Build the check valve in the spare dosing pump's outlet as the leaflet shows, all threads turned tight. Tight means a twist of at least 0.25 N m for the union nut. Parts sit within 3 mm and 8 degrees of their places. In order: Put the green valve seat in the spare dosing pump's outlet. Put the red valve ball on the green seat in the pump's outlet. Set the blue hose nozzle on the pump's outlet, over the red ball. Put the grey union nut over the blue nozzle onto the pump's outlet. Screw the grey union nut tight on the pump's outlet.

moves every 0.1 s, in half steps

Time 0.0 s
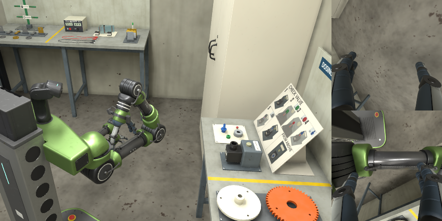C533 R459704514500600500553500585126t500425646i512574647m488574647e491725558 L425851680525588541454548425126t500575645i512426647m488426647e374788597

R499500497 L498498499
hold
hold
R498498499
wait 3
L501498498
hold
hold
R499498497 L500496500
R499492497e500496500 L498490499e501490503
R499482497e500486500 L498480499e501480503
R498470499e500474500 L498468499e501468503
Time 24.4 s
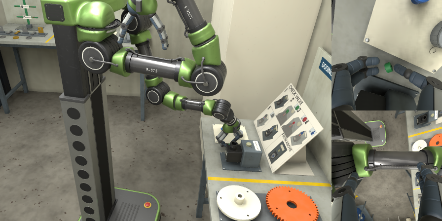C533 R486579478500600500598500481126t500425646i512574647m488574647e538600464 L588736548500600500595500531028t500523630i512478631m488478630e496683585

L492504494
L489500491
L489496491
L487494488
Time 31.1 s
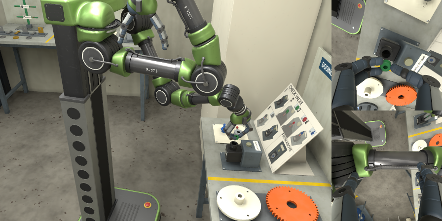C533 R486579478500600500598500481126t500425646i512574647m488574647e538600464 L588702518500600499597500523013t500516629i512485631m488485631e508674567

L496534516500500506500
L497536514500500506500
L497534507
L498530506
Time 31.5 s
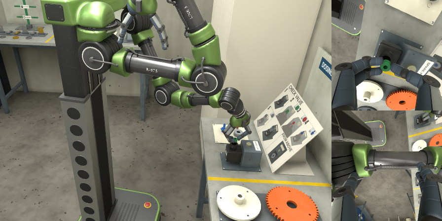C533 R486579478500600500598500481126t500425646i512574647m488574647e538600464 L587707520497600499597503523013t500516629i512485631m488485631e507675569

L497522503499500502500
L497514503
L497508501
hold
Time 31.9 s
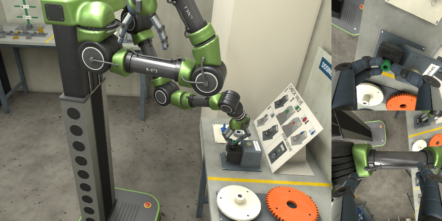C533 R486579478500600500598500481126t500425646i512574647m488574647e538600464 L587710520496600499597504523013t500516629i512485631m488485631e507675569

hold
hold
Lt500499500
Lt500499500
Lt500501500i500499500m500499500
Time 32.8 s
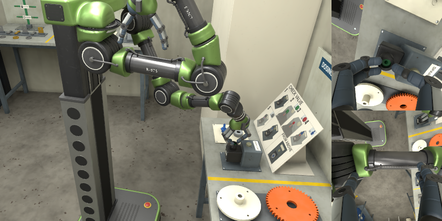C533 R486579478500600500598500481126t500425646i512574647m488574647e538600464 L587711520496600499597504523020t500519629i512482631m488482631e507675569

hold
Lt500501500
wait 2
L499490502
L500484506
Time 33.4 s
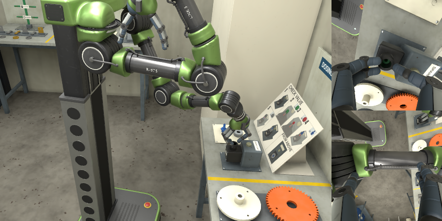C533 R486579478500600500598500481126t500425646i512574647m488574647e538600464 L587710520496600499597504523022t500520629i512481631m488481631e507675569

L506480526
L513484553
L523492587501498498500
L531498614501496498500
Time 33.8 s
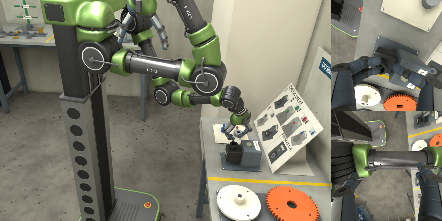C533 R485579478500600500598500481126t500425646i512574647m488574647e538600464 L590708528496600499597504524022t500520629i512481631m488481631e507676572

L536506634502494496500
L538510643
L539514646501496498500
L539516648502496496500
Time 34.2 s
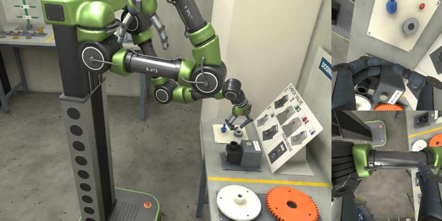C533 R486579478500600500598500481126t500425646i512574647m488574647e538600464 L596710550497600499597503526022t500520629i512481631m488481631e506679581

L539520646502494496500
L538522645502494496500
L538524643
L535530640501496498500
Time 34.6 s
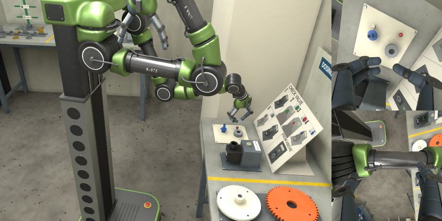C533 R486579478500600500598500481126t500425646i512574647m488574647e538600464 L603713573499600499596501529022t500520629i512481631m488481631e506680589

L532534621502496496500
L525538597502496496500
L514536560
L507532531
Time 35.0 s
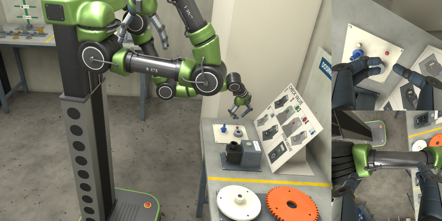C533 R486579479500600500598500481126t500425646i512574647m488574647e538600464 L607719588500600500595500531022t500520629i512481631m488481631e506681594

L500522511
hold
hold
hold
hold
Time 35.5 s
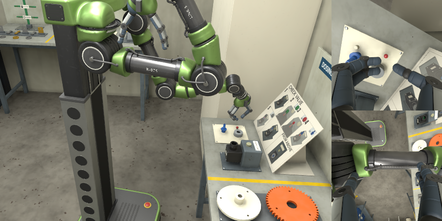C533 R486579478500600500598500481126t500425646i512574647m488574647e538600464 L607722588500600500595500531022t500520629i512481631m488481631e506681595

L501518498
L502538496
L500556496
L500562496500498500500
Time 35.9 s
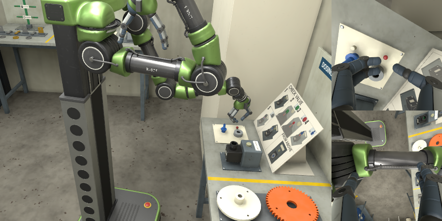C533 R486579478500600500598500481126t500425646i512574647m488574647e538600464 L608726588500600500595500531022t500520629i512481631m488481631e506681595

L499560497
L498552499
L497538501
L497528501
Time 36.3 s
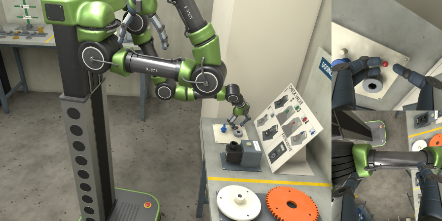C533 R486579478500600500598500481126t500425646i512574647m488574647e538600464 L608735587500600500595500531022t500520629i512481631m488481631e505681594

hold
hold
hold
hold
Lt500496501i500505500m500505500
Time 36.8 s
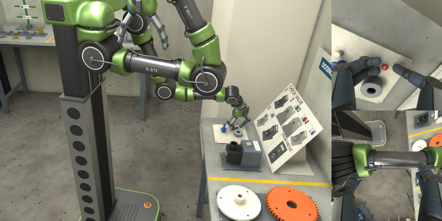C533 R485579478500600500598500481126t500425646i512574647m488574647e538600464 L608737588500600500595500531022t500520629i512481631m488481631e505681594

hold
Lt500496501i500505500m500505500
Lt500495500i500505500m500505500
Lt500495500i500505500m500505500
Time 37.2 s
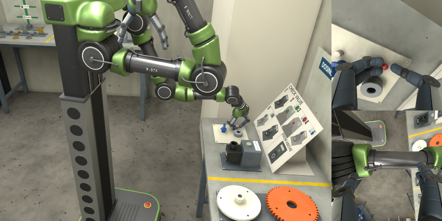C533 R486579478500600500598500481126t500425646i512574647m488574647e538600464 L608737588500600500595500531012t500515629i512486631m488486631e505681594

Lt500495500i500505500m500505500
Lt500496501i500505500m500505500
Lt500501501i500505500m500500499
Lt500499499i500501499m500502498
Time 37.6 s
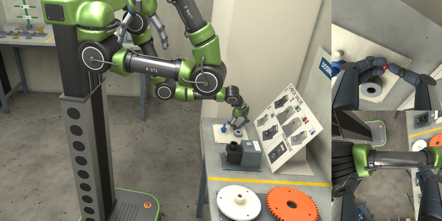C533 R485579478500600500598500481126t500425646i512574647m488574647e538600464 L608737588500600500595500531004t500512630i512491631m488489632e505681594

Lt500497498i500501498m500503498
L497498501
L497490501
L497474497
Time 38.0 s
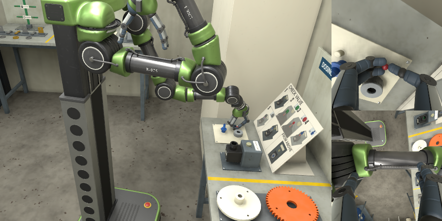C533 R486579478500600500598500481126t500425646i512574647m488574647e538600464 L608737588500600500595500531003t500511629i512491630m488490631e505681594

L496454488
L490438468
L479426440
L471424412
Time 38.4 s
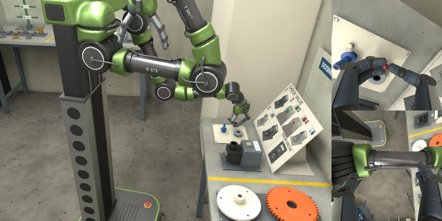C533 R486579478500600500598500481126t500425646i512574647m488574647e538600464 L607729583500600500595500531003t500511629i512491630m488490631e505681593

L466426393
L464434382
L460440376
L460448371
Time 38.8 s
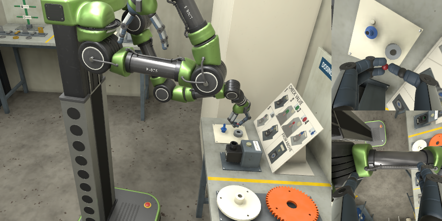C533 R486579478500600500598500481126t500425646i512574647m488574647e538600464 L601718566500600500595499531003t500511629i512491630m488490631e504681588

L460454371
L459458368
L459462368
L457466368
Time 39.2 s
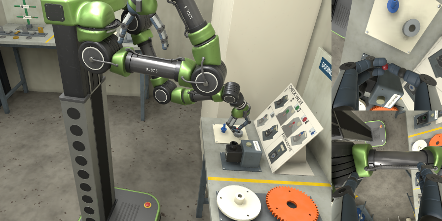C533 R486579478500600500598500481126t500425646i512574647m488574647e538600464 L595711545500600500595499532003t500511629i512491630m488490631e505679580

L457470368
L461478378
L466488398
L476498427
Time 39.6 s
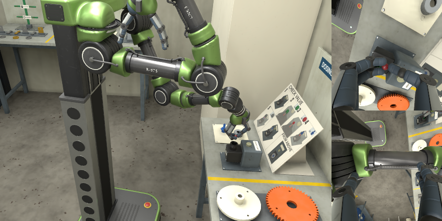C533 R486579478500600500598500481126t500425646i512574647m488574647e538600464 L589708525500600501595500531003t500511629i512491630m488490631e506676571

L484510459
L492516482
L497516497
L497512501
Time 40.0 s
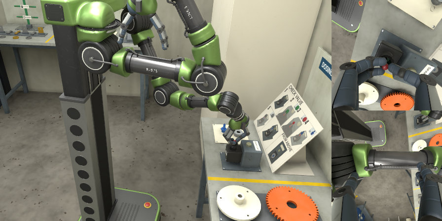C533 R486579478500600500598500481126t500425646i512574647m488574647e538600464 L587710520500600500595500532003t500511629i512491630m488490631e506675568

hold
hold
hold
hold
Lt500498499i500501500m500502499
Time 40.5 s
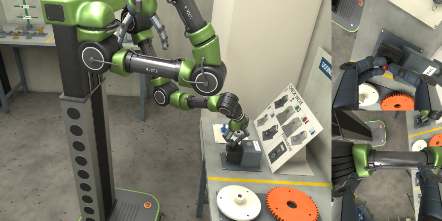C533 R485579478500600500598500481126t500425646i512574647m488574647e538600464 L587711520500600500595500531003t500511629i512491630m488490631e506675568

Lt500500501i500501500m500501500
Lt500502500i500498500m500498500
Lt500503500i500497500m500497500
Lt500504500i500495500m500496500
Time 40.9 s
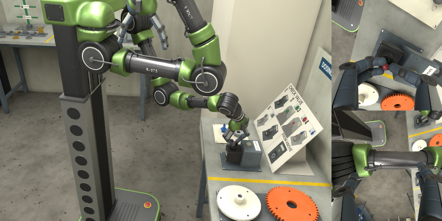C533 R485579478500600500598500481126t500425646i512574647m488574647e538600464 L587711520500600500595500531007t500513629i512490630m488488631e506675568

Lt500505500i500494500m500495500
hold
Lt500503500
Lt500501500
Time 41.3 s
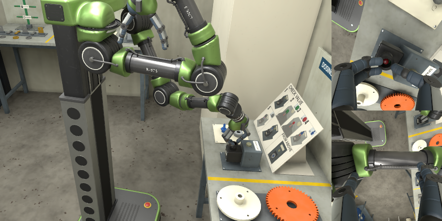C533 R486579478500600500598500481126t500425646i512574647m488574647e538600464 L587711520500600500595500531016t500517629i512484630m488483631e506675568

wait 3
L499490502t500503500i500496500m500497499
L500484506
L500480526
L498484553m500499500
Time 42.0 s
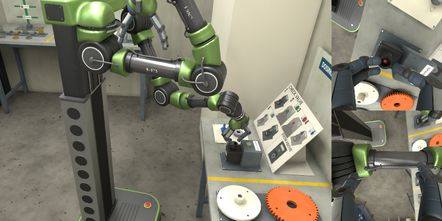C533 R486579478500600500598500481126t500425646i512574647m488574647e538600464 L587709520500600500595500531023t500520629i512481630m488481630e506675569

L498492590
L499500618
L499508640
L497514648
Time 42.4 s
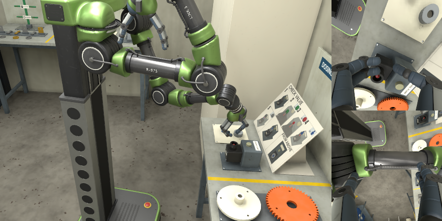C533 R486579478500600500598500481126t500425646i512574647m488574647e538600464 L588708536500600500595500531023t500521629i512480630m488480630e502679577

L499518651
L497522650
L497526648500502500500
L497530644
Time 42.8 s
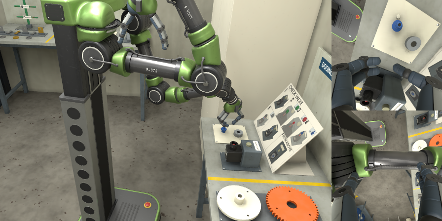C533 R486579478500600500598500481126t500425646i512574647m488574647e538600464 L588712560500600500595500531023t500521629i512480630m488480630e496684588

L497534624
L498538599
L498536562
L497534533
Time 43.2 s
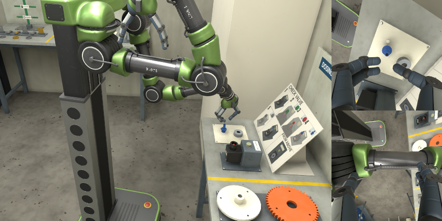C533 R485579478500600500598500481126t500425646i512574647m488574647e538600464 L588718577500600499595500531023t500521629i512480630m488480630e491686594

L497522512
hold
L497504501
hold
